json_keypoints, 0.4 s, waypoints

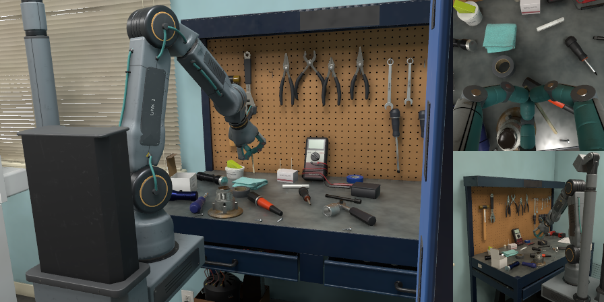R 500 -145 188, 64 -1 -77, -51 -76 -41, 2, tips 0 -9 133, 9 5 133, -7 3 133. Camera -842 -600 498, 91 37 -21, 37 -93 -5
{"arm": {"points": [422.9, -143.2, 279.7, 505.6, -136.4, 192.3, 494.5, -153.0, 183.3], "thumb": [0.0, -8.5, 133.4], "index": [9.0, 5.2, 133.3], "middle": [-7.4, 2.9, 133.2]}}

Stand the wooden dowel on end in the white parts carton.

{"arm": {"points": [458.3, -11.1, 272.6, 551.3, 24.2, 204.7, 543.8, 11.9, 190.9], "thumb": [0.0, -5.0, 130.6], "index": [2.5, 1.0, 129.4], "middle": [-2.3, 1.6, 129.6]}}
